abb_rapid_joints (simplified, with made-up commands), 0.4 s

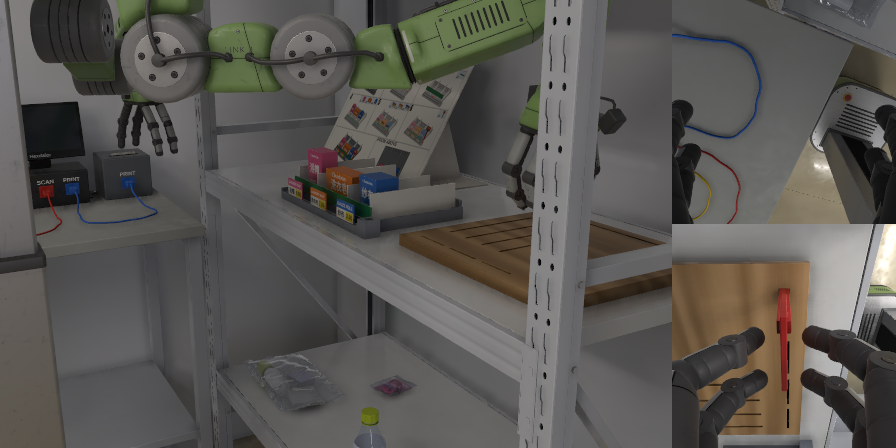R joints 33 7 71 31 70 -151 -150, 494 -435 128, 0 14 -99, -100 -2 0, 26, tips 18 -21 147, 18 21 146, -18 20 146, -18 -21 147. L joints 65 -35 90 54 54 -140 98, 238 524 82, 0 0 -100, 32 -95 0, 126, tips 18 74 147, 18 -74 147, -18 -74 147, -18 74 147. Torso joints 830. Base. Camera -166 -1137 359, 45 85 -27, 89 -46 -1
T_ROB_R: MoveAbsJ [33.4,7.4,70.9,31.4,69.5,-150.6,-149.7], v10, fine, tool0;
T_ROB_R: g_MoveTo 26.3;
T_ROB_R: Set_thumb [18.3,-21.1,146.7];
T_ROB_R: Set_index [18.4,21.1,146.3];
T_ROB_R: Set_middle [-18.4,20.5,146.2];
T_ROB_R: Set_ring [-18.4,-21.1,146.6];
T_ROB_L: MoveAbsJ [64.5,-35.0,89.9,54.0,54.1,-139.8,97.7], v10, fine, tool0;
T_ROB_L: g_MoveTo 126.1;
T_ROB_L: Set_thumb [18.4,74.0,146.6];
T_ROB_L: Set_index [18.4,-74.1,146.5];
T_ROB_L: Set_middle [-18.4,-74.1,146.5];
T_ROB_L: Set_ring [-18.4,74.1,146.5];
Set_torso [829.9];
Set_base [0.0,0.0,0.0];

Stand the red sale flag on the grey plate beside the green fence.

T_ROB_R: MoveAbsJ [33.3,7.1,67.1,33.9,67.1,-147.9,-151.5], v60, fine, tool0;
T_ROB_R: g_MoveTo 26.4;
T_ROB_R: Set_thumb [18.3,-21.4,146.6];
T_ROB_R: Set_index [18.4,20.8,146.0];
T_ROB_R: Set_middle [-18.4,20.6,146.1];
T_ROB_R: Set_ring [-18.4,-21.2,146.6];
